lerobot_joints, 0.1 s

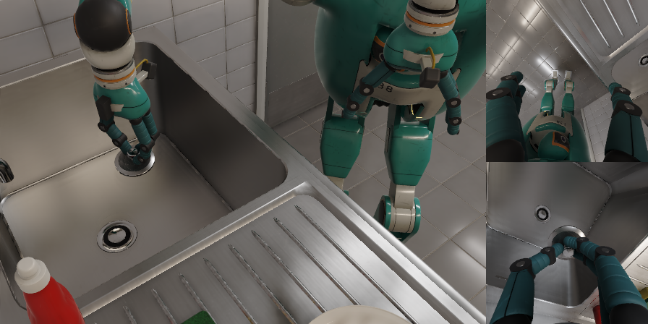R joints 83 99 -53 93 -78 94 125, 467 -473 347, -1 0 -100, 29 96 0, 6, tips 0 -14 145, 12 3 145, -12 15 147. L joints 132 34 -72 86 -69 98 -6, 435 -58 451, 0 0 -100, 0 -100 0, 126, tips 0 75 145, 12 -74 147, -12 -74 147. Torso joints 413. Camera 1018 -193 912, -69 -12 -71, -17 99 0
{"right_j1.pos": 82.5, "right_j2.pos": 98.8, "right_j3.pos": -53.4, "right_j4.pos": 93.1, "right_j5.pos": -78.0, "right_j6.pos": 93.8, "right_j7.pos": 124.6, "right_grip.pos": 5, "right_thumb_x.pos": 0.0, "right_thumb_y.pos": -14.3, "right_thumb_z.pos": 144.7, "right_index_x.pos": 11.5, "right_index_y.pos": 3.2, "right_index_z.pos": 144.6, "right_middle_x.pos": -11.5, "right_middle_y.pos": 14.7, "right_middle_z.pos": 147.3, "left_j1.pos": 131.9, "left_j2.pos": 33.8, "left_j3.pos": -72.0, "left_j4.pos": 85.8, "left_j5.pos": -68.7, "left_j6.pos": 98.2, "left_j7.pos": -6.4, "left_grip.pos": 100, "left_thumb_x.pos": 0.0, "left_thumb_y.pos": 75.1, "left_thumb_z.pos": 145.4, "left_index_x.pos": 11.5, "left_index_y.pos": -74.0, "left_index_z.pos": 146.6, "left_middle_x.pos": -11.5, "left_middle_y.pos": -74.0, "left_middle_z.pos": 146.6, "t1.pos": 413.5}

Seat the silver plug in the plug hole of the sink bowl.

{"right_j1.pos": 76.7, "right_j2.pos": 104.0, "right_j3.pos": -55.0, "right_j4.pos": 91.9, "right_j5.pos": -75.9, "right_j6.pos": 88.0, "right_j7.pos": 117.5, "right_grip.pos": 0, "right_thumb_x.pos": 0.0, "right_thumb_y.pos": 0.1, "right_thumb_z.pos": 138.1, "right_index_x.pos": 11.5, "right_index_y.pos": 1.1, "right_index_z.pos": 143.5, "right_middle_x.pos": -11.5, "right_middle_y.pos": -4.3, "right_middle_z.pos": 139.3, "left_j1.pos": 132.0, "left_j2.pos": 33.7, "left_j3.pos": -72.0, "left_j4.pos": 85.7, "left_j5.pos": -68.7, "left_j6.pos": 98.2, "left_j7.pos": -6.4, "left_grip.pos": 100, "left_thumb_x.pos": 0.0, "left_thumb_y.pos": 75.1, "left_thumb_z.pos": 145.4, "left_index_x.pos": 11.5, "left_index_y.pos": -74.0, "left_index_z.pos": 146.6, "left_middle_x.pos": -11.5, "left_middle_y.pos": -74.0, "left_middle_z.pos": 146.6, "t1.pos": 413.4}
